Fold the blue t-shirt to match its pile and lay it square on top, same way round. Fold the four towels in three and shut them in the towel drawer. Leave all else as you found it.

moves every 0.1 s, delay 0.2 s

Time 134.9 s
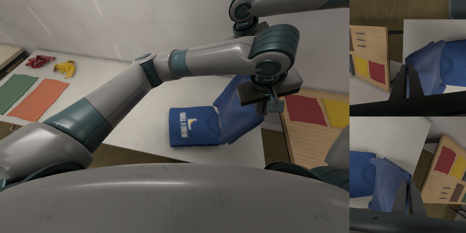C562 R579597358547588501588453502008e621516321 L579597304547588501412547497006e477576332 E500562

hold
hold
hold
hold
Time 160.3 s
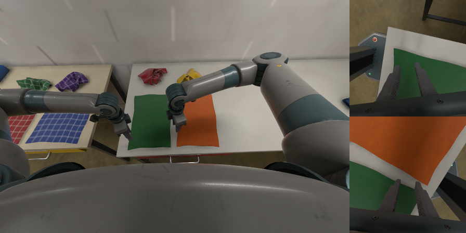C562 R502660314501600494534494406036e583579338 L439664302501599488462512592036e358575295 E500562

R483521472503512500500 L498515484506514499500
R485519476503510500500 L498514486506512499500
R487517480502509500500 L498512487505510499500
R490514483502507500500 L499510490504508500500
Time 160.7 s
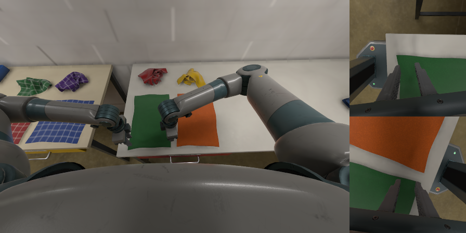C562 R495668303500600497518497402036e573590336 L438670297500600494480506598036e358579292 E500562

R493511487501506500500 L499507492503507500500
R495507490501504500500 L500505494
R497504494501503500500 L500503496501503500500
R499502496
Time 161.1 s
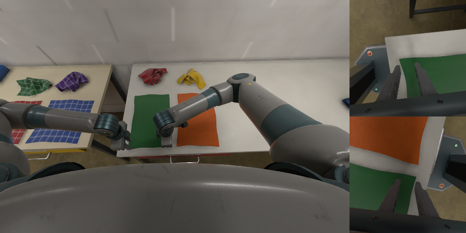C562 R491673297500600499509499400036e568597333 L437674293500600499491501600036e357582289 E500562

R500501498
hold
hold
R501505499 L501505498501500500500
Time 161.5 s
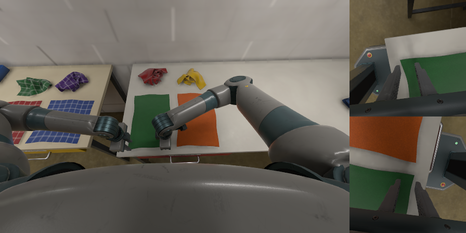C562 R491674296500600500506500400036e566599332 L437675292500600500493500600036e357583289 E500562

R501511498 L502510498
R502513498 L502513497
R502512498 L502511498
R501507499500500501500 L502507499
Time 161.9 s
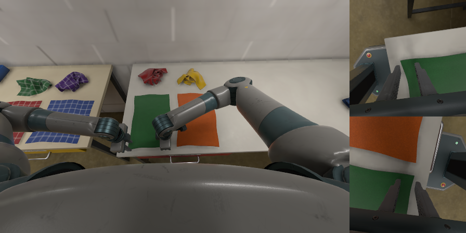C562 R491677296500600500507500400036e567600332 L437677292500600500493500600036e357584288 E500562

hold
hold
L501499499
hold
